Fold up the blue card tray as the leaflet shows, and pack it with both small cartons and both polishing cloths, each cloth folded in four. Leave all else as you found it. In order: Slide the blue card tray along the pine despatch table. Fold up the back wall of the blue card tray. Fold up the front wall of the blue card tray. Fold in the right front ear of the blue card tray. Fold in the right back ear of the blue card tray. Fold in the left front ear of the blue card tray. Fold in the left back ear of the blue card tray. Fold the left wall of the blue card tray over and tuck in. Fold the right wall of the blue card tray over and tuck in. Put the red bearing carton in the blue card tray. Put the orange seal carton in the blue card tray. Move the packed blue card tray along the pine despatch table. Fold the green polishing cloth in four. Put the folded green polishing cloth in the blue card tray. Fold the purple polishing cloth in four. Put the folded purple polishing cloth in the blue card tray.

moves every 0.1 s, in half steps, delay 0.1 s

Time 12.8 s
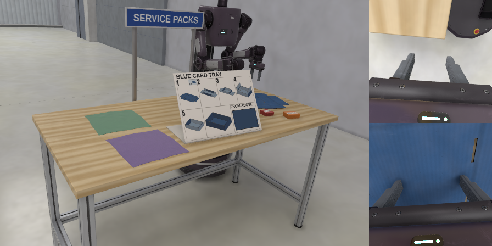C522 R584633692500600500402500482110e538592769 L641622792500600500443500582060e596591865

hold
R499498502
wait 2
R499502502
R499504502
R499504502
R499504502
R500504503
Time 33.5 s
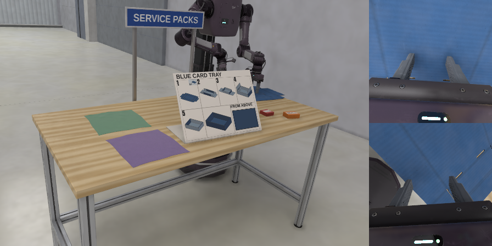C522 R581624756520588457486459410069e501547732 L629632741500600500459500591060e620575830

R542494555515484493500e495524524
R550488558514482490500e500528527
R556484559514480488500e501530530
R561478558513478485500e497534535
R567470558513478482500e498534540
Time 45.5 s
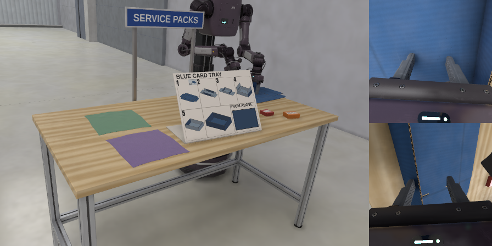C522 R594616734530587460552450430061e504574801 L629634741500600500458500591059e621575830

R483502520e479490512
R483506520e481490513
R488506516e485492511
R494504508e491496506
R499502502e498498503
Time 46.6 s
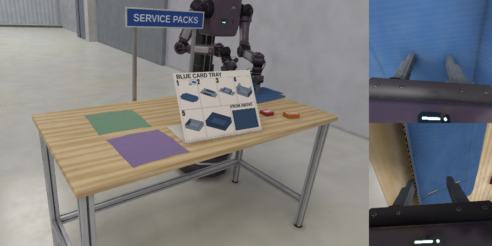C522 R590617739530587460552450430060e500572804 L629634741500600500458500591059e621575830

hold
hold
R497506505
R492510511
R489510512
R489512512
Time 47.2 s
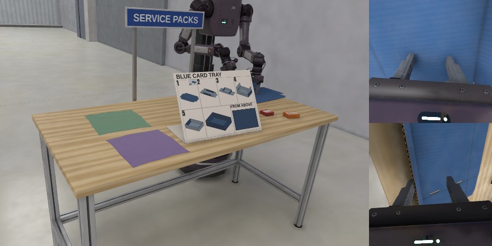C522 R589619740530587460552450430060e498571807 L629634741500600500458500591059e621575830

R492512511
R493512510
R497508505
hold
hold
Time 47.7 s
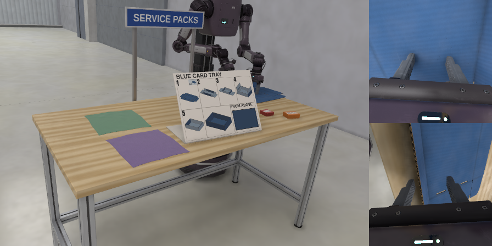C522 R587621743530587460552450430060e496569809 L629634741500600500458500591059e621575830

L498516506
L499506504500500500500
L503496500500492500500
L509486491500484500500
L519484470500478500500
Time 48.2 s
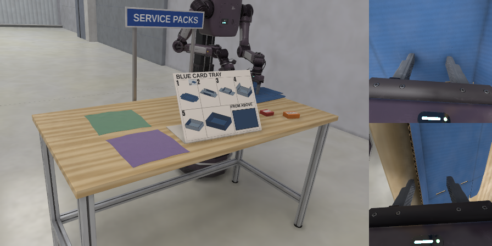C522 R587621742530587460552450430060e496570809 L630633741500600500454500589060e621575830

L528492454500476500500
L525504461500482500500
L516510477498488499500
L506514492
L502514501
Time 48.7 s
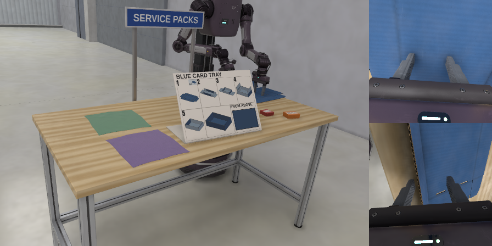C522 R587621742530587460552450430060e496569809 L635634731500600500440500580060e624571821

R503494500 L500516503
R507488490 L499522504
R513486482
R516486477
R519486477e526514481 L499522504500500500500
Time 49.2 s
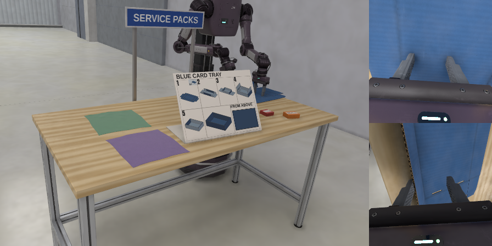C522 R589619740530587460552450430060e498570807 L635634731500600500440500580060e625571820

R520488475e527514483
R522494472e526512484
R522498472e528510485
R520502472e527510493
R521508473e528508495
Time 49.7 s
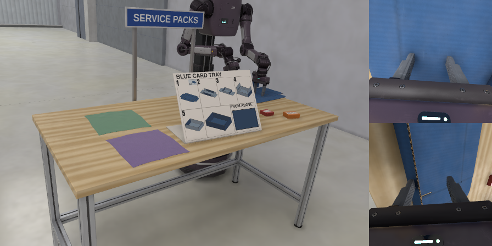C522 R594617733530587461552451430061e505574802 L635634731500600500440500580060e625571820

R520510475e524506497
R518514478e523504502
R516516482e522504503
R514518483e520504507
R512520484e518502506
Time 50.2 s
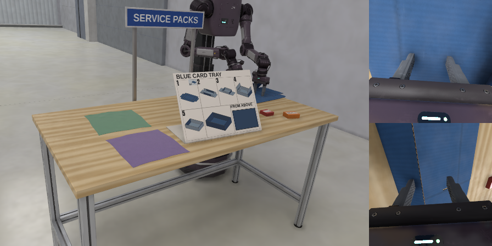C522 R598620728530587461552451430060e511576801 L635634731500600500440500580060e625571820

R509518487e515502506
R507514490e510500507
Re505500506
hold
hold
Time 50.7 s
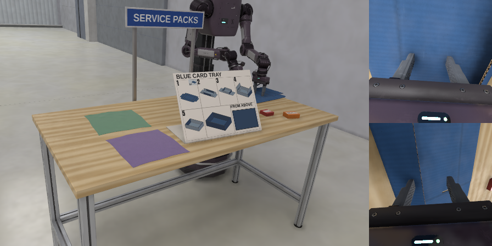C522 R599622726530587461552451430061e514576801 L635634731500600500440500580060e625571819

hold
R503508495
hold
R505510493
R506516492
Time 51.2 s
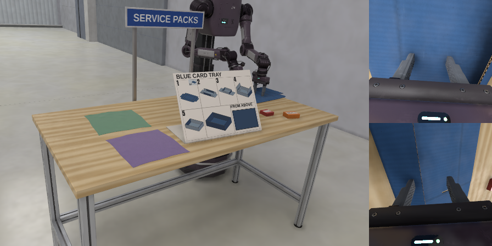C522 R599622726530587461552451430061e514576801 L635634731500600500440500580060e625571819

R507520490
R508524489
R508526489
R508526489
R507526490
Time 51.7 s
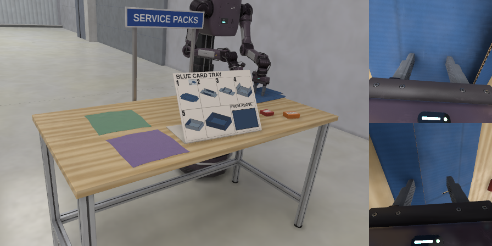C522 R600623725529587461552452430060e516576801 L635634731500600500440500580060e625570819

hold
hold
hold
hold
R502510497
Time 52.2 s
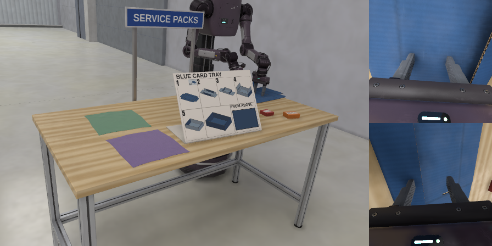C522 R600624725529588461552452430060e516577801 L635634731500600500440500580060e625571819

R500500500
R497492505
R494486508
R492482511
R490482515
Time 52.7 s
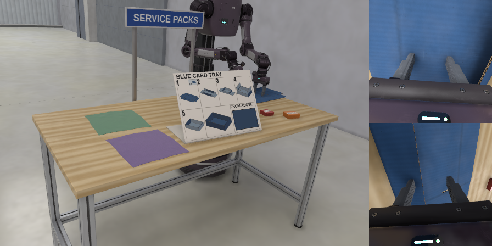C522 R599621726530587461552451430060e514576801 L635634731500600500440500580060e625571820

R486484520e478494504
R485486521e477494505
R484490523e474492506
R481494523e474492506
R483498524e474492509
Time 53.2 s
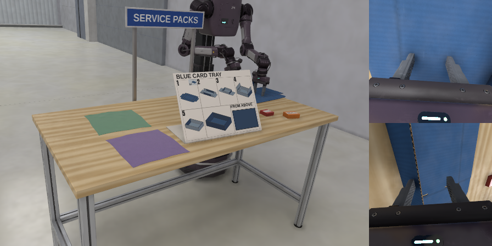C522 R595617732530587460552450430060e507575801 L635634731500600500440500580060e625571820

R483500524e476490510
R483504524e478488514
R482508522e478490517
R483510520e481490516
R488510516e487490515
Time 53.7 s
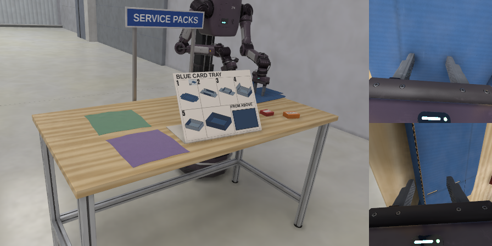C522 R590618739530587460552450430060e500572805 L635634731500600500440500580060e625571820

R494506508e493494510
Re498498503
hold
hold
R502510501509500509495 L499508504
R503520502518500516490 L501496506500500500505
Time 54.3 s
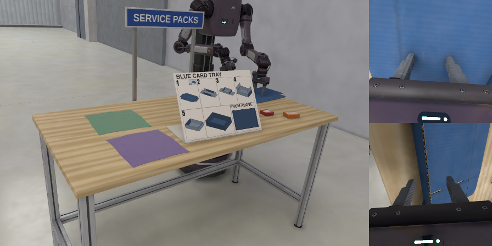C522 R588619740530587460552450430060e498571807 L635634731500600500440500580060e625571820

R503520502523500516500 L505482506502500497500
R501516506523500516485 L509470509505500493510
R500516507522500518500 L508468513506500492500
R501518506522500518495 L511472513506500492500
R502516504523500516500 L520482514508502496500
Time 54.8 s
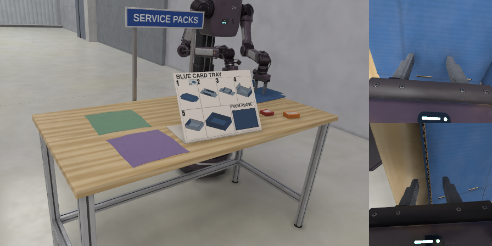C522 R589624741516596479558473423045e506576792 L637629733504600503440500580068e625571820

R502514504521500515480 L530492516509504501500
R502508504513500509500 L536496518509504504500
R500502503505500503474 L535494520508502506500
L535494520508502506500
L533496519509504504500
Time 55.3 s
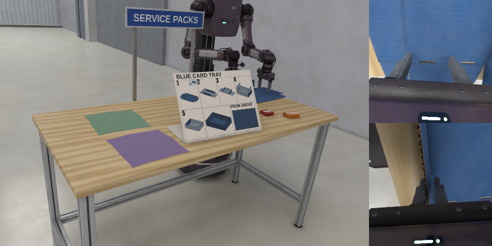C522 R590627741505600493559492420003e512577785 L646626737503599512443492581070e627570819

L533496519509504504500
L536496518509504504500
L535496520511504505500
L535494520508502506500
L535494520508502506500
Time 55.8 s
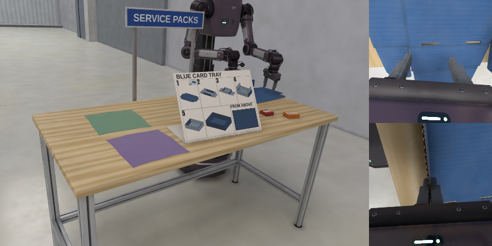C522 R590627741505600493559491420002e512577785 L655625742499598520446482582070e630568816

L535496520509504504500
L536496518509504504500
L534494517509504504500
L535494520509504504500
L533494519508502506500
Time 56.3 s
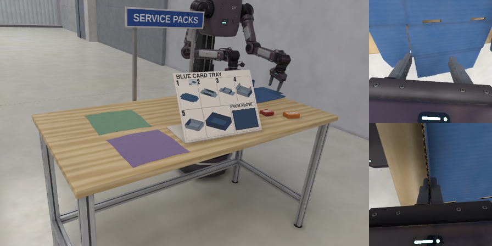C522 R590627741505600493559491420002e512577785 L665624746495596529450473582070e635565813

L519496511505502503500
hold
hold
hold
hold
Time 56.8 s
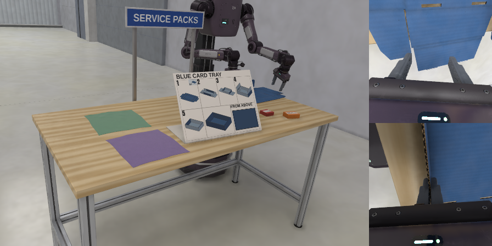C522 R590627741505600493560491420002e512577785 L670623748493594533452468582070e637564812

hold
R498498503 L499498504
hold
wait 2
R502500514500502500500
R505500523
